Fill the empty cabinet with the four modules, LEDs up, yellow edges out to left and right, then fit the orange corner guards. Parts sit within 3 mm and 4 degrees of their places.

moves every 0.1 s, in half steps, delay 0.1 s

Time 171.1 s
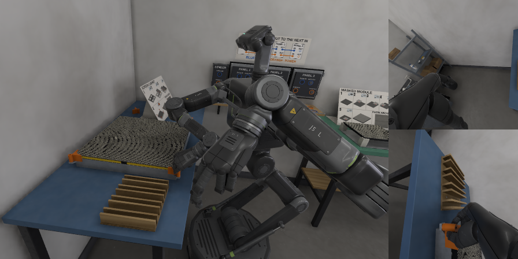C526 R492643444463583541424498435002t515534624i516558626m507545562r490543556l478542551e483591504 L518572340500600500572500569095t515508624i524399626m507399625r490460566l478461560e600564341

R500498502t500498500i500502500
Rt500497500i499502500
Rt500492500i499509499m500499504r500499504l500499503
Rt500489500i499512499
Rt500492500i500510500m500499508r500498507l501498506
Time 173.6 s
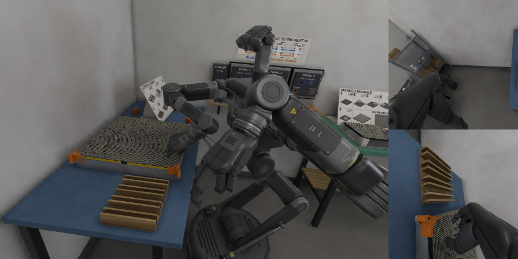C526 R484625456473586543413498450021t515522624i515572625m507544574r490541565l479539559e476567516 L518572340500600500572500569095t515508624i524399626m507399625r490460566l478461560e600564341

R458484579489538495500e493428566
R465490574489538495500e499442559
R467496573489540495500e504446554
R470496571488538497500e509446551
R469496573488538499500e513446552
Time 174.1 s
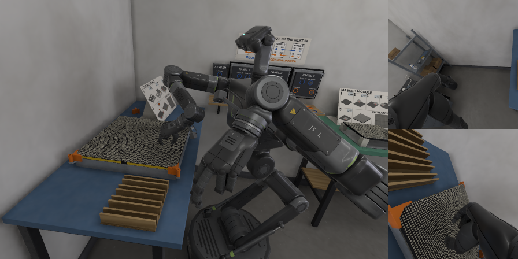C526 R474623476492591540402498483021t515522624i515572625m507544574r490541565l479539559e476550532 L518572340500600500572500569095t515508624i524399626m507399625r490460566l478461560e600564341

R471498573488538499500e512468558 Le500502500
R469496573488538499500
R471500575490538500500
R469494573489538502500
R474500572489538502500
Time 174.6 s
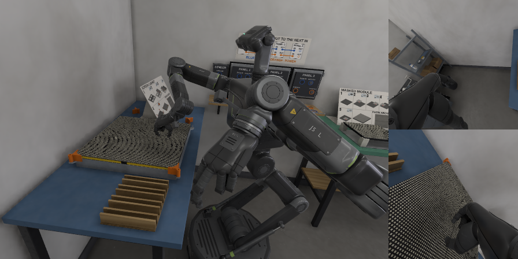C526 R467623495504595530402499517021t515522624i515572625m507544574r490541565l479539559e479547550 L518572340500600500572500569095t515508624i524399626m507399625r490460566l478461560e600565341

R474500572489538504500
R473498574488538506500
R475498576488538506500
R480498578490538506500
R494500583490538506500
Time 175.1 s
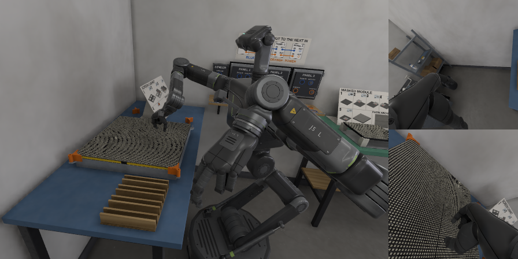C526 R461623513509598517414499550021t515522624i515572625m507544574r490541565l479539559e486550568 L518572340500600500572500569095t515508624i524399626m507399625r490460566l478461560e600565341

R507500586490538508500
R518500592492538508500e549510575
R526500594492538508500e557512576
R530502595492538508500e565518574
R532504595494538509500
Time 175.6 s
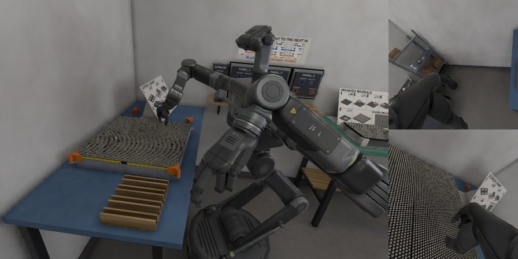C526 R464623536505600506436499577021t515522624i515572625m507544574r490541565l479539559e500554588 L518572340500600500572500569095t515508624i524399626m507399625r490460566l478461560e601564341

R530502595493538511500 L500498502
R530502595493538511500
R530502593495538511500
R530502593498538510500
R530502593498538510500
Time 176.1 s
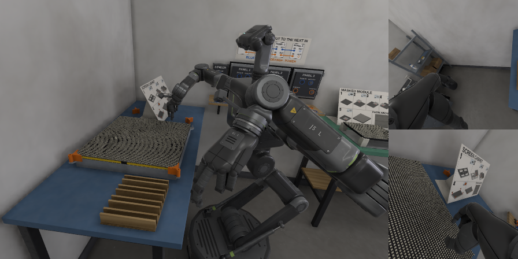C526 R472624560496600499466499594021t515522624i515572625m507544574r490541565l479539559e523562604 L518572341500600500572500569095t515508624i524399626m507399625r490460566l478461560e601564341

R531502591497538512500
R531504591499538512500
R531504591499538512500
R537508590499538512500
R544514588502534511500
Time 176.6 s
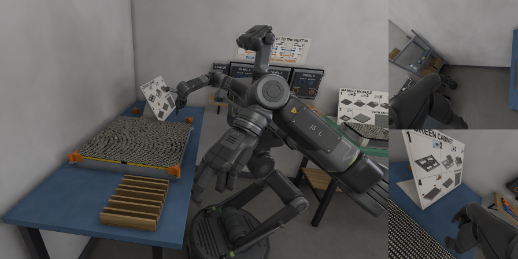C526 R480625584486599500500500600021t515522624i515572625m507544574r490541565l479539559e548571611 L518572341500600500572500569095t515508624i524399626m507399625r490460566l478461560e601564341

R557524585502532509500e591508504
R564530580502530509500e592490500 Le502500500
R567532577504528509500e589484495
R562530571504524509500
R547524554503518507500
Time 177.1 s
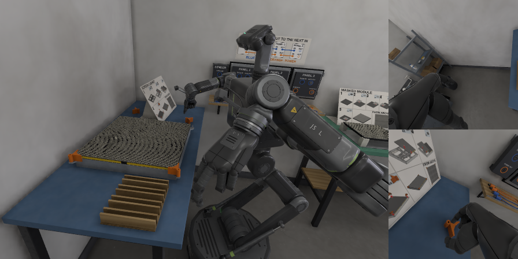C526 R496632606478597507527499596021t515522624i515572625m507544574r490541565l479539559e571570610 L518572341500600500572500569095t515508624i524399626m507399625r490460566l478461560e600565341

R533516536501514504500
R516508518
hold
hold
hold
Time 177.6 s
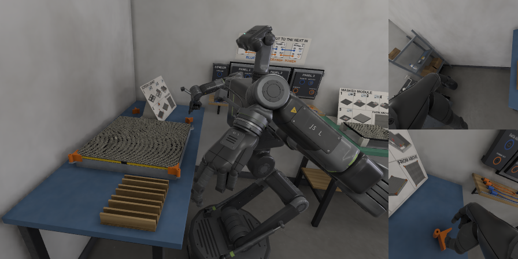C526 R502635613476597509535500594021t515522624i515572625m507544574r490541565l479539559e576569609 L518572341500600500572500569095t515508624i524399626m507399625r490460566l478461560e600564341

hold
hold
R497500497
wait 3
R494506501
R487516501
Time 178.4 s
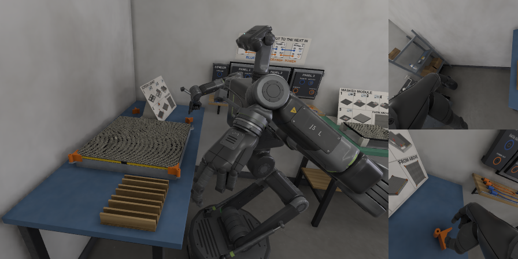C526 R502635612476597509535500594021t515522624i515572625m507544574r490541565l479539559e575569609 L518572341500600500572500569095t515508624i524399626m507399625r490460566l478461560e600565341

R479528503
R474538504e468504507
R478546505500498500500e466504505
R483548504e468500505
R491546502e467496503
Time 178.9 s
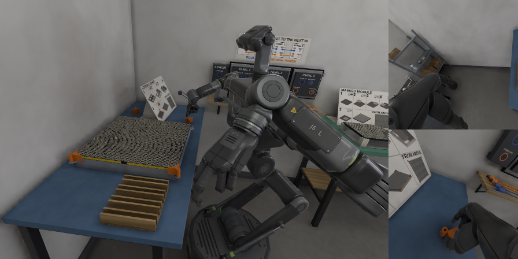C526 R497645614476597509534500594021t515522624i515572625m507544574r490541565l479539559e567570611 L518572341500600500572500569095t515508624i524399626m507399625r490460566l478461560e600565341

R496540499e466484505
R500532498e471488502
R498518500e479488501
hold
R498500500
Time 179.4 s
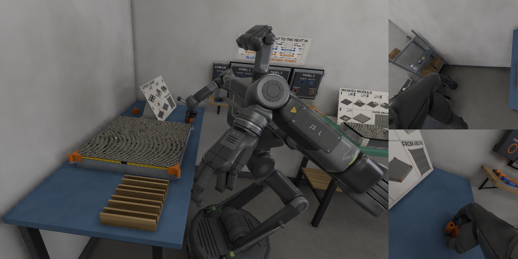C526 R496653614476597509534500594021t515522624i515572625m507544574r490541565l479540559e561567611 L518572341500600500572500569095t515508624i524399626m507399625r490460566l478461560e601565341

hold
hold
R498500500t500504500i500495500
hold
Ri500495500
Rt500503501i500495500
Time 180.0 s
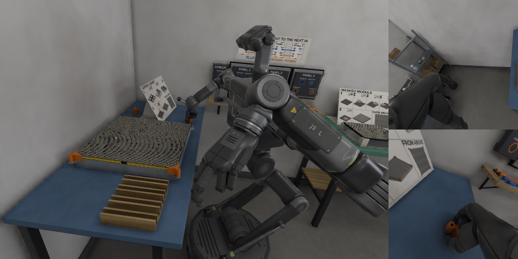C526 R496653614475597509534500594016t515525624i515568626m507544574r490541565l479539559e561567611 L518572341500600500572500569095t515508624i524399626m507399625r490460566l478461560e600564341

Ri500495500
Rt500504500i500494500
Rt500506500i500494500
Rt500506500i501494500
Rt500505500i501494500
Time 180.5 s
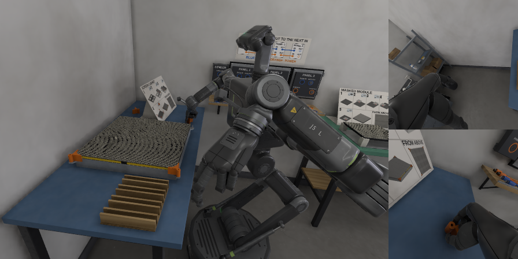C526 R496653614475597509534500594006t515531625i516560626m507544574r490541565l479539559e561567611 L518572341500600500572500569095t515508624i524399626m507399625r490460566l478461560e600564341

Rt500502499i500497499
Rt500508497i501491496m500500499r500500499l500500499
Rt501515495i502485494m500500497r500500497l500500497
Rt502520493i503482493l501500497
Rt502520493i503482493m500500497r500500497
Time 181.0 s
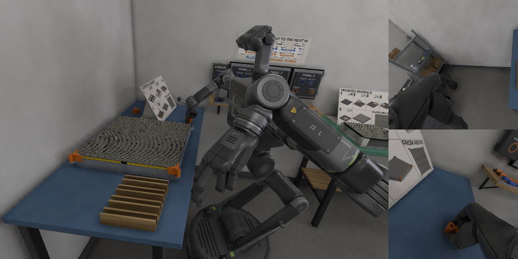C526 R496653614475597509534500594002t515533624i516556625m507544572r490541563l478540557e561567611 L518572341500600500572500569095t515508624i524399626m507399625r490460566l478461560e600564341

R498494500m500500497r500500497l501501498
R498486500t502520493i503481492m500500497l500500498
R498470498498502498500m500500497r500500497l500500498
R499450496498504498500m500500497l500500498
R500434492500510500500t503520492i504480491m500500497r499501497l500501498
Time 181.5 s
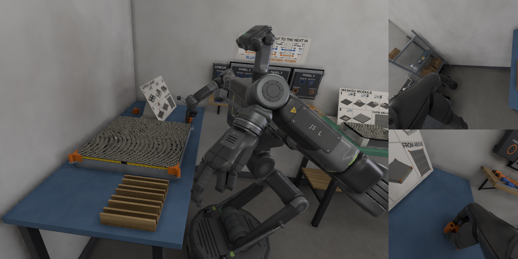C526 R496649614476597509535500594002t515534624i516556625m507544568r491541559l479540554e563567611 L518572341500600500572500569095t515508624i524399626m507399625r490460566l478461560e600564341

R500426490500518498500m500500497l500501498
R500426484498528498500e496512499
R499432479498534498500t502520493m500501498r500501499l500501499e479504501
R499444477498538498500e463490502
R501456476499540496500e452480502
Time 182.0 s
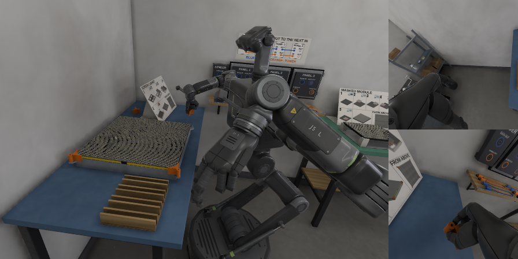C526 R497631610479597513554501584002t516534624i516556625m507545564r490542557l478541551e561566611 L518571341500600500572500569095t515508624i524399626m507399625r490460566l478461560e600564341

R504474474499538496500e453482500
R502484474498538498500e455482498
R504492472498540498500e456486496
R504496472498538498500e464490498
R504498472498538498500e466492496
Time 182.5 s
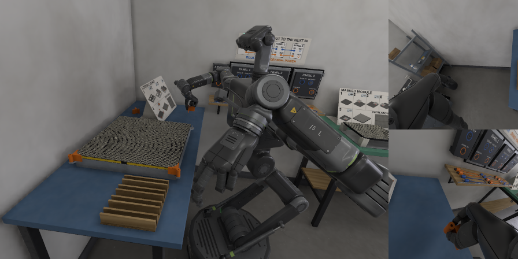C526 R499626603487598517580500560002t515534624i516556625m507545563r490542557l478542551e550562611 L518572341500600500572500569095t515508624i524399626m507399625r490460566l478461560e600565341

R504498474497538497500e468488495
R506498473497538497500e474492496
R504496472497538497500e480496498
R504496472498540500500e480496496
R506498473498538500500
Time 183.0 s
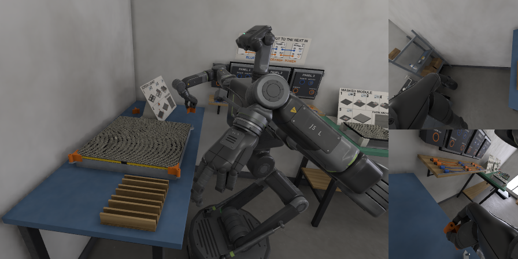C526 R501625596495598518596499529002t515534624i516556625m507545563r490542557l478542551e544560610 L518571341500600500572500569095t515508624i524399626m507399625r490460566l478461560e601565341

R504496472496538499500
R504496474496538499500
R504496474496540499500
R506496475498538500500
R506496475498538500500
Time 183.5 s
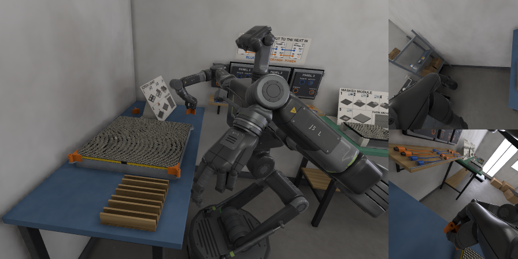C526 R502624589502599516600499493002t515534624i516556625m507545563r490542557l478542551e542561610 L518572341500600500572500569095t515508624i524399626m507399625r490460566l478461560e600565341

R506498475496538499500
R506498475496538501500
R506496473498538502500
R506496473498538502500
R506496475498538502500
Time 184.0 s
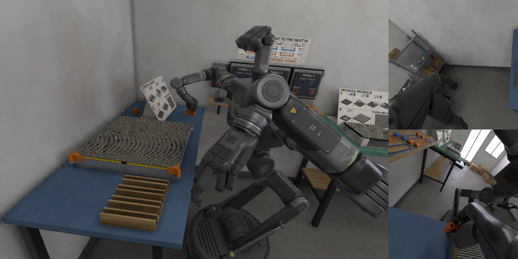C526 R504624582506599513592500460002t515534624i516556625m507545563r490542557l478542551e545559610 L518572341500600500572500569095t515508624i524399626m507399625r490460566l478461560e600565341

R506498475498540502500
R506496473498540502500
R506496475498538502500
R505496477498534502500e522494501
R504498480498528502500e522496501
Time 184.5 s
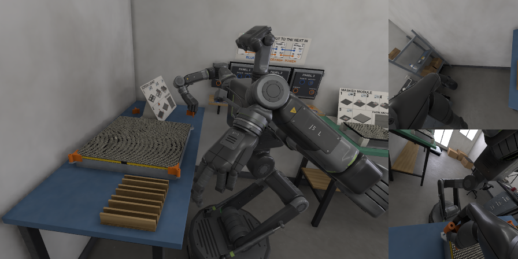C526 R507623576509599509573500431002t515534624i516556625m507545563r490542557l478542551e550557611 L518572341500600500572500569095t515508624i524399626m507399625r490460566l478461560e600565341

R501498486498522502500e518498502
R500498490498514502500
R499498496
hold
hold
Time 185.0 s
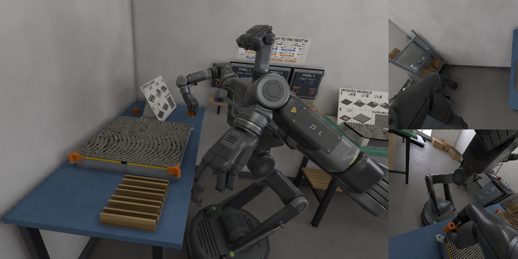C526 R507623573509599506562499422002t515534624i516556625m507545563r490542557l478542551e553556611 L518572341500600500572500569095t515508624i524399626m507399625r490460566l478461560e601564341

hold
R496510499501500496500
R497524497503502495500
R495540495504504493500
R493550494506506491500
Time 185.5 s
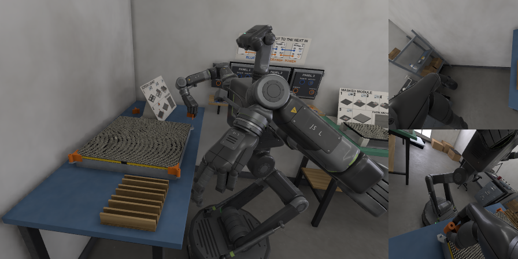C526 R507628572512599507561499421002t515534624i516556625m507545563r490542557l478542551e550557611 L518572341500600500572500569095t515508624i524399626m507399625r490460566l478461560e601564341

R491550494504506491500
R493542494504504493500
R495530497
R495516497
R495508497
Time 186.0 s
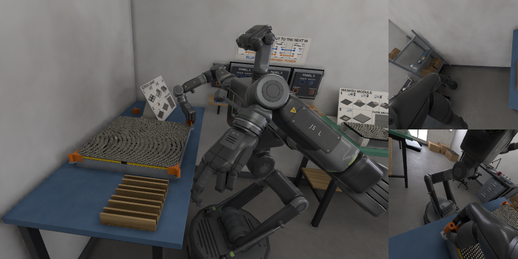C526 R506638571518598510559497419002t515534624i516556625m507545563r490542557l478542551e543560610 L518572341500600500572500569095t515508624i524399626m507399625r490460566l478461560e601564341

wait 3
R498500500
hold
R498504498
R498508498
R498512500
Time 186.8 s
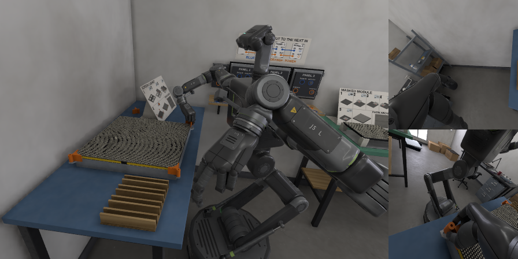C526 R505639571517598510559498419002t515534624i516556625m507545563r490542557l478542551e542561610 L518572341500600500572500569095t515508624i524399626m507399625r490460566l478461560e601564341

R498516500
R498518500
R500520500
R500516500t503521493i503481492m500500499r500501499
R498510500
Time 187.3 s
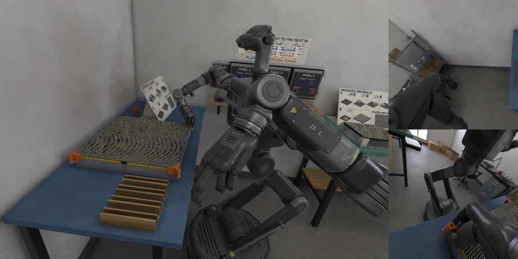C526 R505644571517598510559498419002t515534624i516556625m507545563r490542556l478542551e541562610 L518572341500600500572500569095t515508624i524399626m507399625r490460566l478461560e601564341

R498504500
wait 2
Rt501510497i502490497
Rt500501500i499500500
R498498500t500499500i500501500
Rt500499500i500501500
Rt500498499i500501499
Rt500498499i499502499
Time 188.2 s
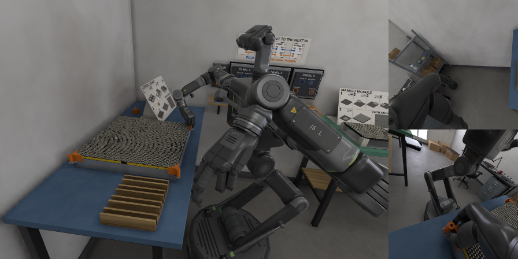C526 R505644571517598510559498419005t516532625i516559626m507545563r490543556l478542551e540562610 L518572341500600500572500569095t515508624i524399626m507399625r490460566l478461560e601564341

Rt500492500i499510500m500499504r500499504l501498502
Rt499490500i499513500l501498503
Rt500493500m499499508r500497504l500498506
Rt500497500i500504500m499500505r500499505
Rm500500506r500499505
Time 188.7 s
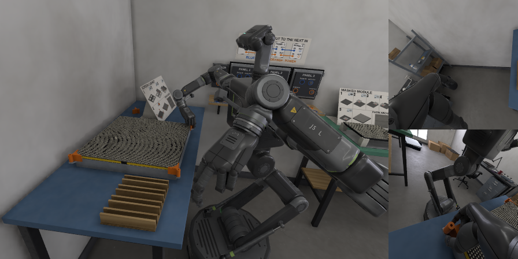C526 R505644571517598510559498419021t515522624i515572625m506544569r490540561l478539556e540562610 L518572341500600500572500569095t515508624i524399626m507399625r490460566l478461560e601564341

Rm500499503r500501503l501500502
Rm500500502r500500502l501500502
R500496500m500500502
R500486500
R498468500m500500501r500500501
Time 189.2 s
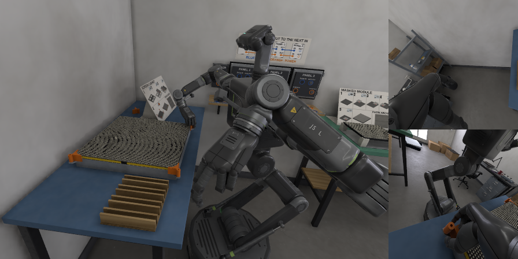C526 R505643571517598510559498419021t515522624i515572625m506543574r490540565l479539559e541562610 L518572341500600500572500569095t515508624i524399626m507399625r490460566l478461560e601564341

R498448498
R498434498
R500442500
R498470500
hold
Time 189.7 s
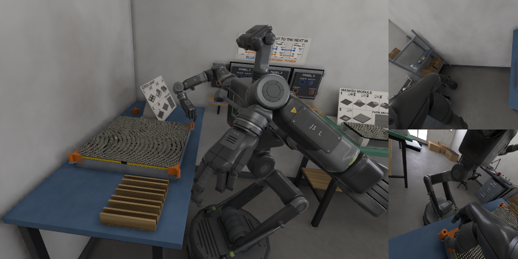C526 R506631571517598510559498419021t515522624i515572625m506543574r490540566l479539559e545559610 L518572341500600500572500569095t515508624i524399626m507399625r490460566l478461560e601564341

hold
hold
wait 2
Li499499500m499506500
Lt500501499i496498499m498531493
Lt500503499i493497499m499551472
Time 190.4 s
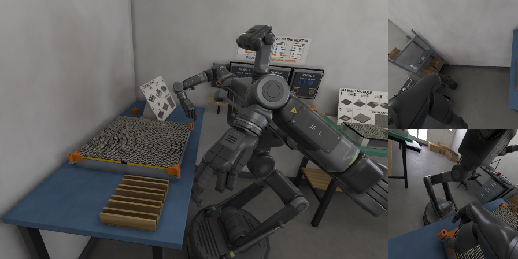C526 R505631571517598510559498419021t515522624i515572625m506543574r490540566l479539559e545559610 L518572341500600500572500569093t515508624i523397625m506404625r490460566l478461560e601564341

Lt500504499i493497499m500545455
Lm503523464
Lm501506483
Lm500502493
Lm500500495
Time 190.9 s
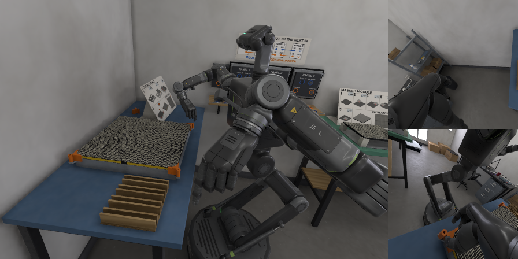C526 R505631571517598510559498419021t515522624i515572625m506543574r490540566l479539559e545559610 L518572341500600500572500569072t515512623i515395624m506456579r490460566l478461560e601564341

hold
hold
hold
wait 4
R501486496500498502500 L490508498500506502500t500499500i500504501
R504470493499496504500 L482520496499512504500t500494502i500513502
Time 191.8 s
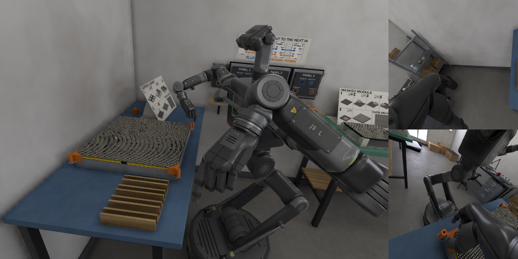C526 R505630571517598510559498419021t515522624i515572625m506543574r490540566l479539560e546559610 L517572341499600499573501568071t515512623i515396624m506456574r490460566l478461560e601565341

R505450485497494505500 L471536491499518504500t500489501i500517501
R509434479494490507500e522496501 L461548489499524506500t500485501i500514501
R511418478494488509500e528500502 L452556487500530510500i500512500
R512410476494486509500 L448562486500534510500t500490500i500512500
R512406474492486508500 L448564486499534512500t500489500i500511500
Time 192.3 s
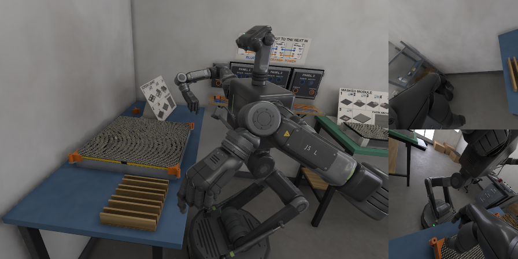C526 R508612566508599507566499425021t515522624i515572625m506543574r490540566l479539560e552557611 L507585338493600500587506549042t515494625i515420626m506456574r490460566l478461560e604568342

R512408474492486508500 L448566484499534512500t500489500i500505500
R512414476492488506500 L446566484501534513500t500491500i500505500
R509426479495488505500 L444566485502536511500t500496500i500501500
R505444485495492505500 L443566487502536511500t500495499i500510498m500500499r500500499l501500499
R502462490495494503500 L444566485504536511500t500499500i499502500m500501500r500501500l501500500
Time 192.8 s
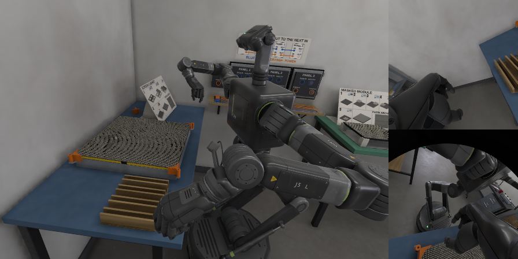C526 R511592560500600501574501433021t515522624i515572625m506543574r490540566l479539560e553558611 L493602335485599504597514520025t515482625i515428625m506456574r490460566l479461559e601566341

R501480494 L446564486504534511500t500498500i500501500r500501500
L444564483504534511500t501488498i501509498m500500499r500500499l500499499
L444564483504534511500t500498500i500499500m500499500r500499500l500499500
L444564483506534510500t500501500
L448560484506532510500m500500501r500500501l500500501
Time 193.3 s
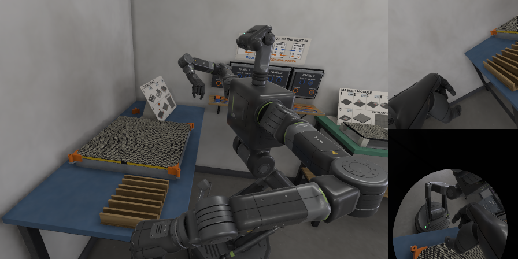C526 R511589559500600500575500434021t515522624i515572625m506543574r490540566l479539560e552558611 L479619331480597514597522490019t515477624i515430625m506456574r490460566l479460559e585563339

L454552487504528509500
L465540492503522507500
L474526496501514506500
L488512497501508504500
hold
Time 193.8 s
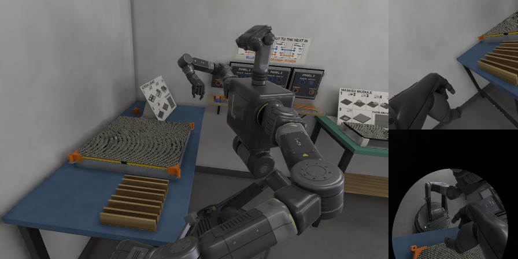C526 R511589559500600500575500434021t515522624i515572625m506543574r490540566l479539560e552558611 L471629329477595521593528474021t515478624i515429625m506456574r490460566l479461560e570567340

L500498500
hold
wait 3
L502498500
hold
hold
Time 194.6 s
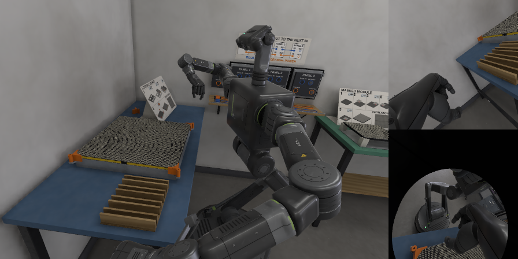C526 R511589559500600500575500434021t515522624i515572625m506543574r490540566l479539560e552558611 L471629329477595521593528474021t515478624i515429625m506456574r490460566l479461560e571567340

hold
B500500498
B502498493
B504496486
B506494478
R495500503 B507492470
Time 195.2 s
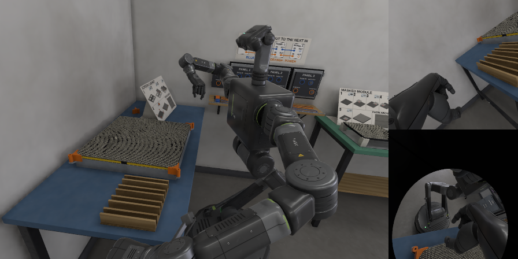C526 R512589561500600500573500432021t515522624i515572625m506543574r490540566l479539560e556558613 L466628333478595522592528472021t515478624i515429625m506457574r490460566l479461560e564567341

B509490462
B511489455
B512487449
L498500500 B513485444
B515483437
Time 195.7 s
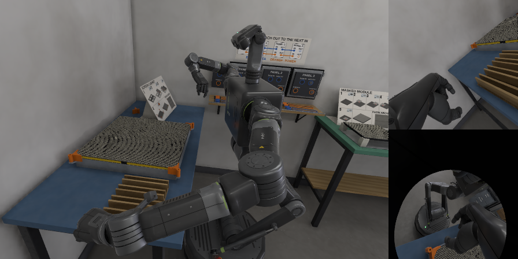C526 R520589575500600500561500421021t515522624i515572625m506543574r490540566l479539560e572558620 L438629357482595525586528457021t515478624i515429625m506457574r490460566l479461560e533567351

B516482432
B517480426
B518480423
B518479421
B519478418
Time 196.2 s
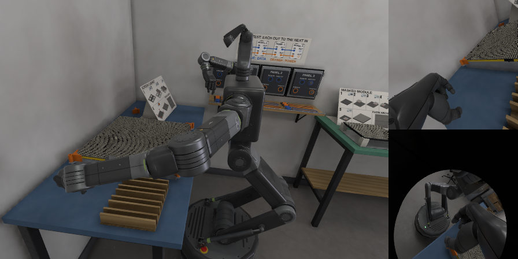C526 R537589596500600500538500408021t515522624i515572625m506543574r490540566l479539560e600558624 L401629407489595529572528436021t515478624i515429625m506457574r490460566l479461560e490567376

B520477416
B520477415
B519477416
B519478416
B519478416
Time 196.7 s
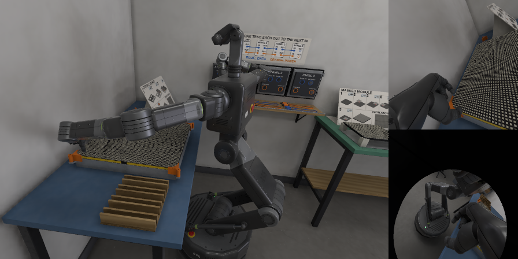C526 R564589613500600500508500400021t515522624i515572625m506543574r490540566l479539560e633558620 L375629475498595531548528417021t515478624i515429625m506457574r490460566l479461560e451567418

B518478419
B518479423
B518480426
B517481429
B515483434
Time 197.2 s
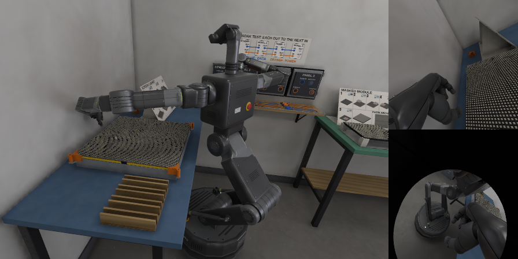C526 R592589620500600500478500402021t515522624i515572625m506543574r490540566l479539560e660558608 L372629543507595530522528407021t515478624i515429625m506457574r490460566l479461560e428567466

B514484439
B513486446
B512487451
B510489457
B508491465
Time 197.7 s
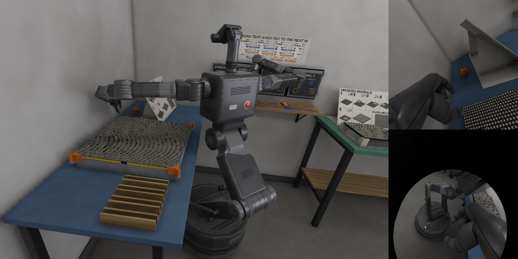C526 R614589620500600500459500409021t515522624i515572625m506543574r490540566l479539560e676558595 L382629591513595528502528404021t515478624i515429625m506457574r490460566l479461560e421567502

B507493473
B505495480
B503497487
hold
hold
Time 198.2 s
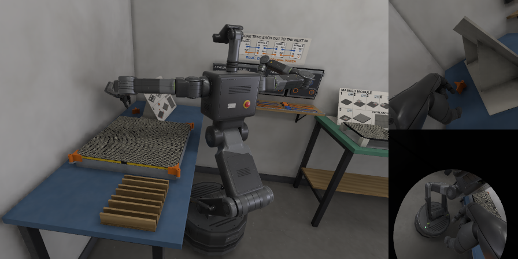C526 R622589619500600500451500413021t515522624i515572625m506543574r490540566l479539560e681558590 L389629609515595526495528404021t515478624i515429625m506456574r490460566l479461560e420567514

L500500500 B500500500
R496498503503498504500 L502506510
R491498509507496508500 L504516524e500516520
R483496517512494512500 L507530541e499532535
R477494520516490518500 L510540553500502500500e503538550
